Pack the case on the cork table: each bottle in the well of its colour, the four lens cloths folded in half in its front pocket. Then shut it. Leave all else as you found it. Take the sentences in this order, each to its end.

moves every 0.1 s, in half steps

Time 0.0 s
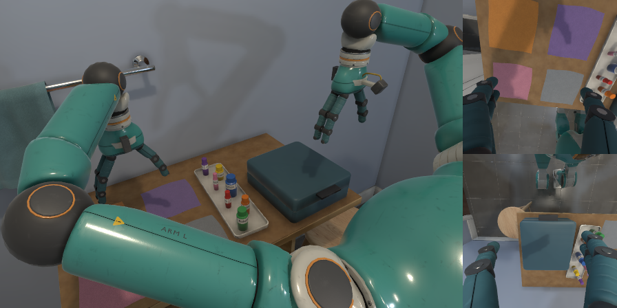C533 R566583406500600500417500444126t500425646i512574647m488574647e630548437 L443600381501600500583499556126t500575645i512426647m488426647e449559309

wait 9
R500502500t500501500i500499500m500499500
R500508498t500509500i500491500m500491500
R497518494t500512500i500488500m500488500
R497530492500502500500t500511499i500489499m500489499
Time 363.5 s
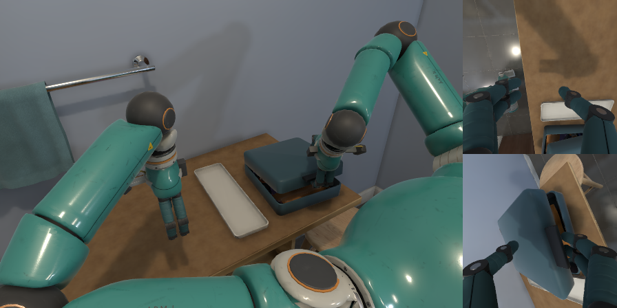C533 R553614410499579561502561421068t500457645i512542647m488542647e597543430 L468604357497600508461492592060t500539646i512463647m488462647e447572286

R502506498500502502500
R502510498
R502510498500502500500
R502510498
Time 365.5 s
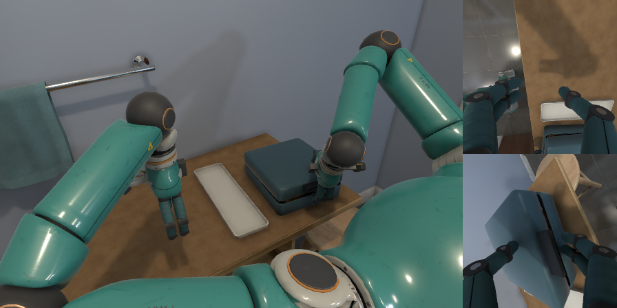C533 R554625408499579561501561421067t500457645i512542647m488542647e590548431 L468605357497600508461492592060t500539646i512463647m488462647e447572286

R500508498
R500506500
R500506500
R500506500
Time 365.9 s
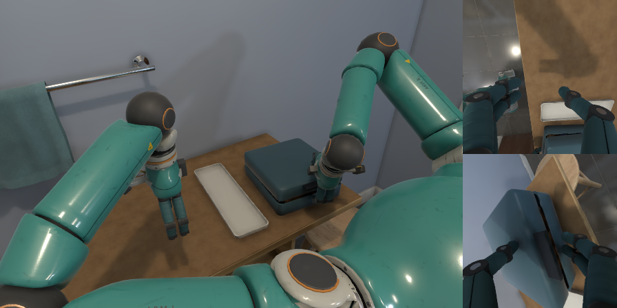C533 R554627408499579561501561421068t500457645i512542647m488542647e589549431 L468605357497600508461492592060t500539646i512463647m488462647e447572286

R500506500
R500506500
R500506500
R502508500
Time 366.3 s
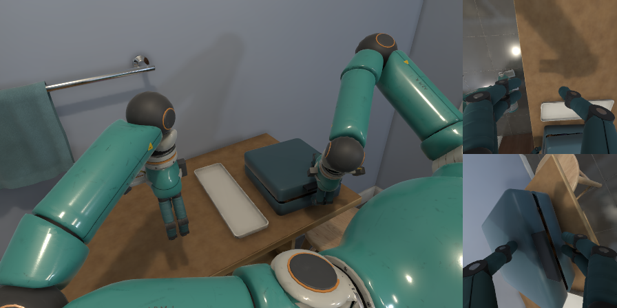C533 R554627408499579562501562421069t500455645i512542647m488542647e588550431 L468604357497600508461492592060t500539646i512463647m488462647e447572286

R502510500t500502501
R500498502t500503501
Rt500504501
R500502502t500505501
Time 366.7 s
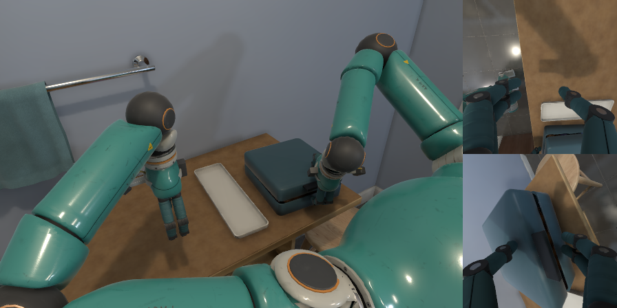C533 R554627408499579562501562421069t500456646i512542647m488542647e588549431 L468605357497600508461492592060t500539646i512463647m488462647e447572286

Rt500504500
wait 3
Rt500504500
R500506500
Rt500505500
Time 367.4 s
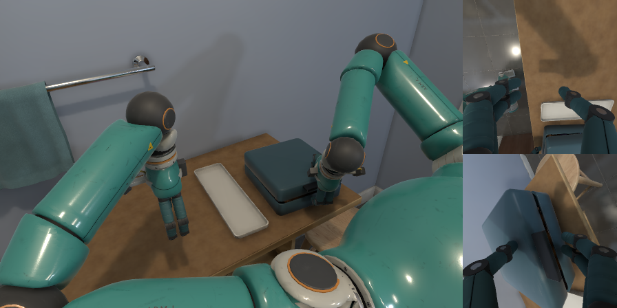C533 R554627408499579562501562421069t500456646i512542647m488542647e588550431 L468604357497600508461492592060t500539646i512463647m488462647e447572286

R500508502
R500508502
R500508500t500506499
R500510500
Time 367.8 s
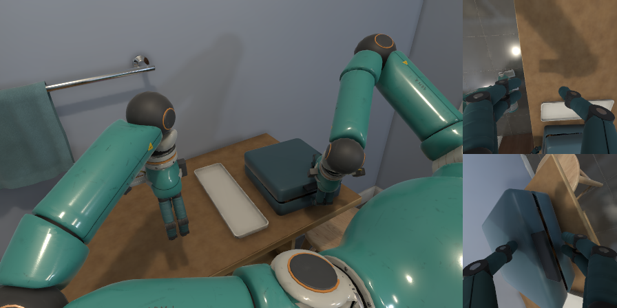C533 R554628408499578562500562422069t500455645i512542647m488542647e587550431 L468604357497600508461492592060t500539646i512463647m488462647e447572286

R500510502
R500510502t500507500
R500512500
hold
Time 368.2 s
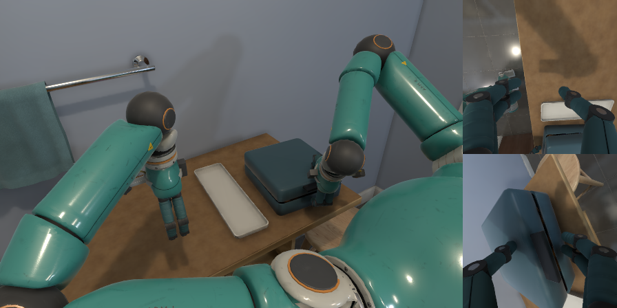C533 R554628408499578563500563422070t500454645i512542647m488542647e586550430 L468604357497600508461492592060t500539646i512463647m488462647e447572286

R500512502t500509501
R500512502
R500500502500500500500
R500500502498500500500t500511500
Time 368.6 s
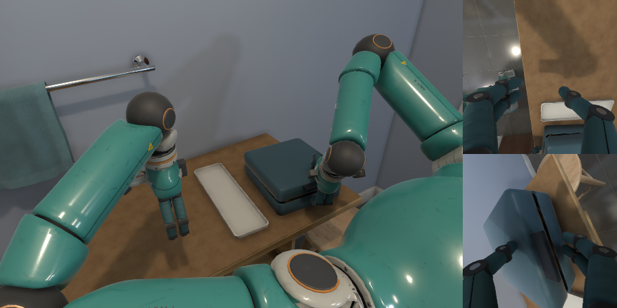C533 R554628408499577564500564423069t500456646i512542647m488542647e586550430 L468605357497600508461492592060t500539646i512463647m488462647e447572286

hold
hold
R500506500496500499500t500509500
hold
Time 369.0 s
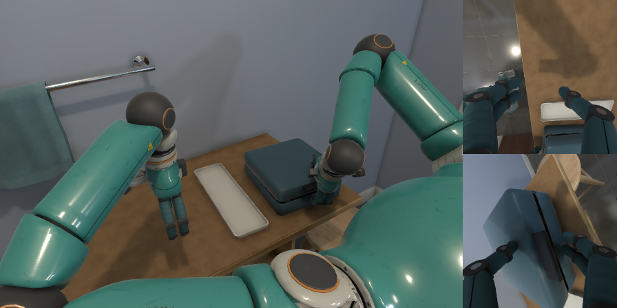C533 R554628408499577563500563422068t500457646i512542647m488542647e586550430 L468604357497600508461492592060t500539646i512463647m488462647e446572286

hold
R502498498496500499500
R503486495494498497500
R503482494492498497500t500509499
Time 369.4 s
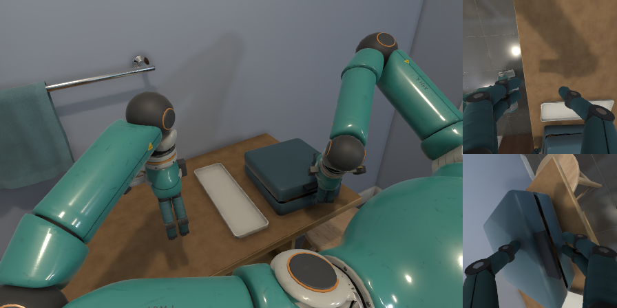C533 R555626407499579561501561421063t500462646i512542647m488542647e588549430 L468605357497600508461492592060t500539646i512463647m488462647e447572286

R503480494492496499500t500506499
R501480494488496500500t500500499
R501480494480496499500t500494500
R500482498476496499500t500492501
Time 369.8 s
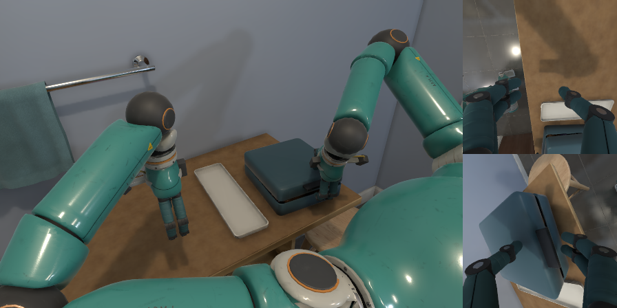C533 R555621406498586551504551414063t500462645i512542647m488542647e596548433 L468604357497600508461492592060t500539646i512463647m488462647e447572286

R500482500474496500500t500502501i500498500m500498500
R500484500473496498500t500505500i500495500m500495500
R498484500473494498500
R498484502473494498500t500505500i500495500m500495500
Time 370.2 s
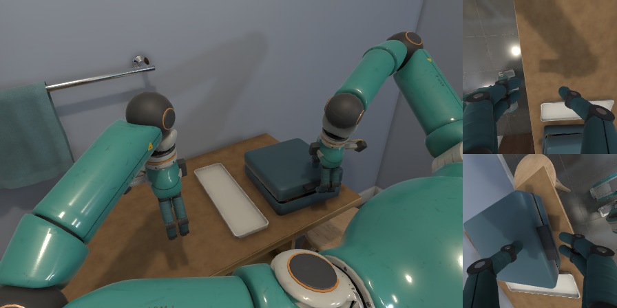C533 R555618405498594533508533406056t500465645i512538647m488538647e607551438 L468604357497600508461492592060t500539646i512463647m488462647e447572286

R497486505471496498500t500505500i500495500m500495500
R497490505473496498500t500505500i500495500m500495500
R497492506477496497500t500505500i500495500m500495500
R495494507479496497500t500505500i500495500m500495500
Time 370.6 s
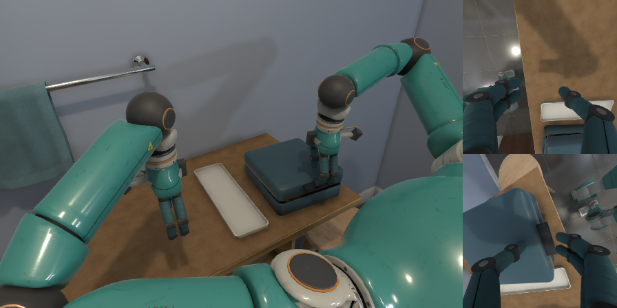C533 R554616406499599514512514402044t500471646i512532647m488532647e615556441 L468604357497600508461492592060t500539646i512463647m488462647e447572286

R495496509481496497500t500505500i500495500m500495500e519512507
R495498509484496498500t500505500i500495500m500494500e513510504
R495498507486496498500t500505500i500495500m500494500e511512507
R495500507488496498500t500505500i500495500m500494500
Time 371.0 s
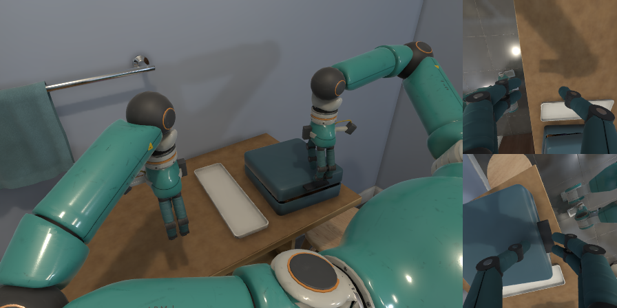C533 R553615407500600502515501401032t500477645i512526647m488526647e618558443 L468605357497600508461492592060t500539646i512463647m488462647e446572286

R495500507490496499500t500505500i500495500m500494500
R497502506494494499500t500505500i500495500m500494500
R497502506t500505500i500495500m500494500
R497502505500498500500t500505500i500495500m500494500
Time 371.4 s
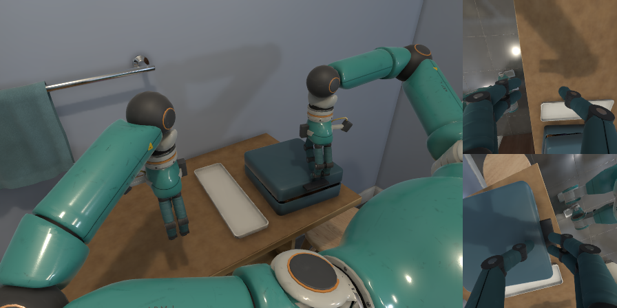C533 R552616409501600498518497402019t500483645i512520647m488519647e619560444 L468604357497600508461492592060t500539646i512463647m488462647e446572287

R497502505500498500500t500505500i500495500m500494500
R497502505t500505500i500495500m500494500
R496504503t500505500i500495500m500494500
R498504502t500505500i500495500m500494500
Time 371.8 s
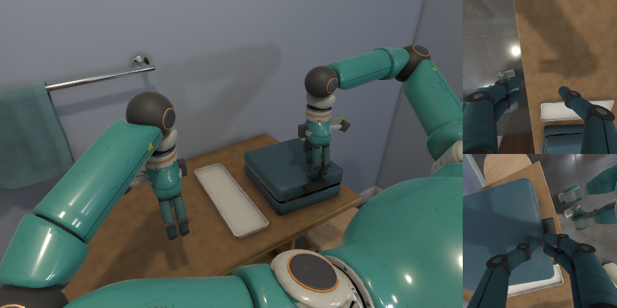C533 R552616410501600497519497402007t500489645i512515647m488512647e618561444 L468605357497600508461492592060t500539646i512463647m488462647e446572287

R498502502t500505500i500495500m500494500
R498502502t500505500i500495500m500494500
R498502502i500495500m500495500
R500502502i500494500
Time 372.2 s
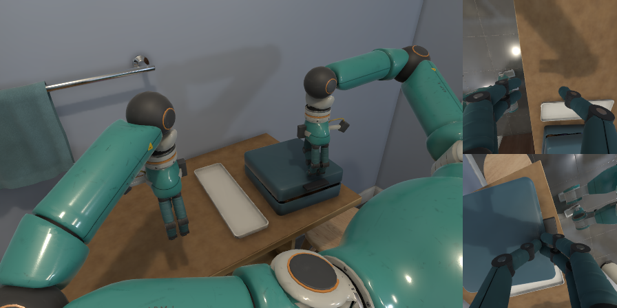C533 R551617410501600497519497402000t500494646i512509647m488506647e618561444 L468605357497600508461492592060t500539646i512463647m488462647e446572287

Ri500494500m500498499
Rt500505498i500497498m500495498
Rt500510495i500494496m500492496
Rt500513493i500492495m500489495
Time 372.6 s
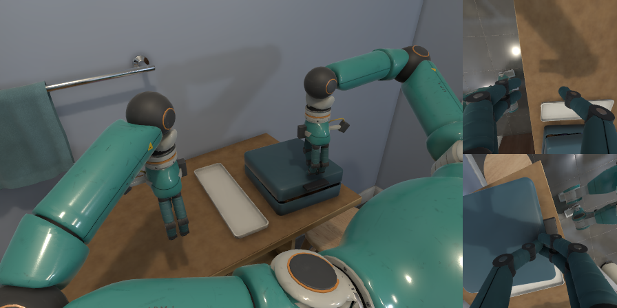C533 R551617410501600498519497402000t500497644i512505645m488504646e618561444 L468605357497600508461492592060t500539646i512463647m488462647e446572287

Rt500510495i500494497m500491496
Rt500503499i500499500m500496499
R498502502t500501500i500501501m500498500
R498506502t500500499m500499499
R499508504t500500499
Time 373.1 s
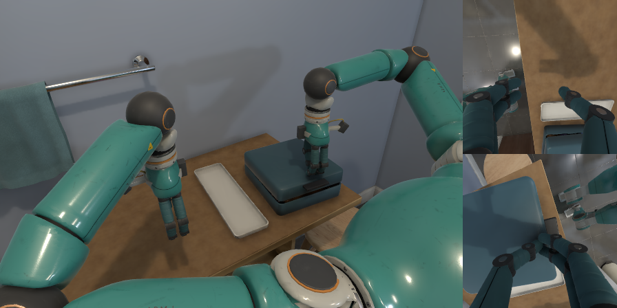C533 R551618411501600498519497402000t500496645i512506646m488504647e618562444 L468605357497600508461492592060t500539646i512463647m488462647e446572287

R499508504
R498508502t500502499m500498499
R500508500
R500506500
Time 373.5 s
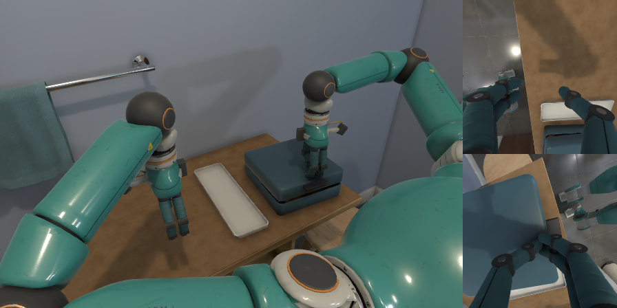C533 R551619411501600498519497402000t500496644i512506646m488504646e618563445 L468605357497600508461492592060t500539646i512463647m488462647e446572287

R500504500
R500506500
R500508500
hold
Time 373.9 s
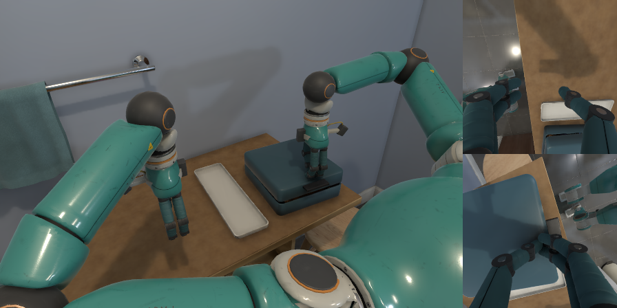C533 R551620411501600498519497402000t500496644i512506646m488504646e618563445 L468604357497600508461492592060t500539646i512463647m488462647e446572287

R500510502t500510496i500494497m500492497
Rt500519490i500487494m500485493
R500512502t500523486i500483491m500481490
R500512502
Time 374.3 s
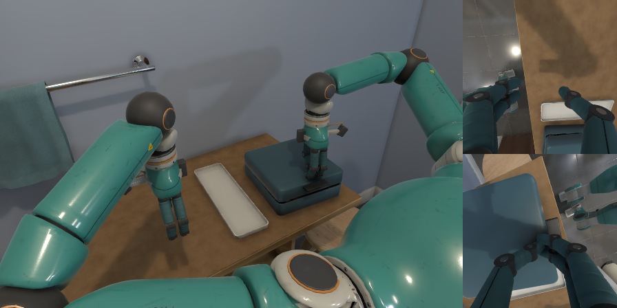C533 R551620411500600497519497402000t500500643i512503645m488502645e618563445 L468604357497600508461492592060t500539646i512463647m488462647e447572287

R500514502
hold
R499516504
hold
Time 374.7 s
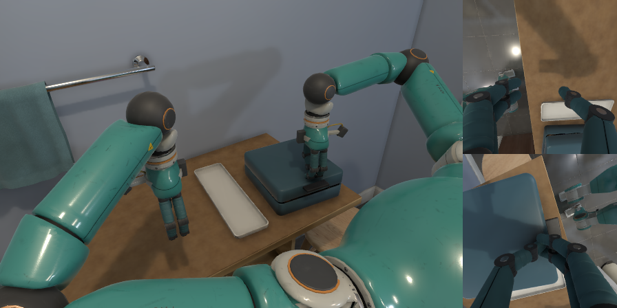C533 R551621411500600497519497402000t500501643i512503644m488502645e618563445 L468604357497600508461492592060t500539646i512463647m488462647e446572287

R501518504
R501518504
R501518504
R501518504
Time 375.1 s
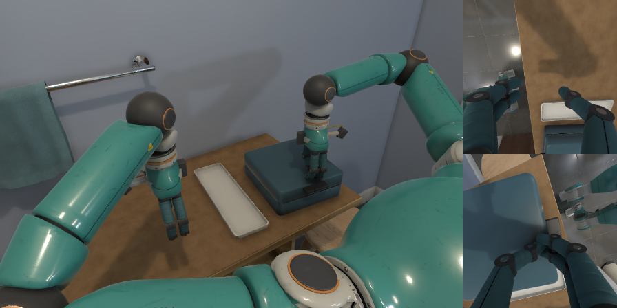C533 R551622411500600497519497402000t500501643i512503644m488502644e618564445 L468604357497600508461492592060t500539646i512463647m488462647e446572287

R501518504
R499518504
R499518504
R499520504e498500500
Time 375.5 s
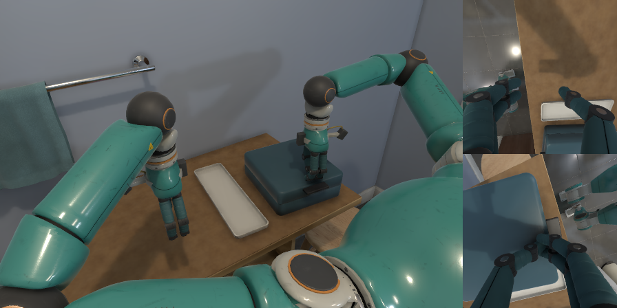C533 R551622411500600497519497402000t500501643i512503644m488502644e618564445 L468604357497600508461492592060t500539646i512463647m488462647e446572287

hold
R501522504
R501524504
R501526504
R498502502500500500500
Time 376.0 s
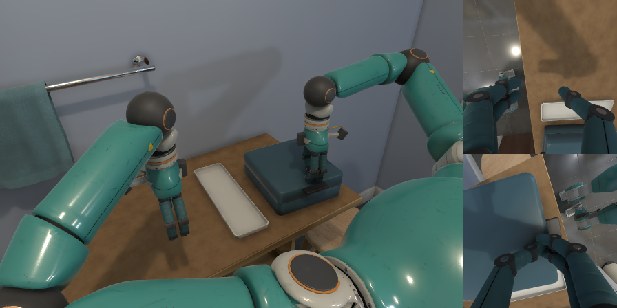C533 R551622410500600498519498402000t500501642i512503644m488501644e618563445 L468604357497600508461492592060t500539646i512463647m488462647e446572287

R499502504500500498500t500518488
hold
R502502500
hold
hold
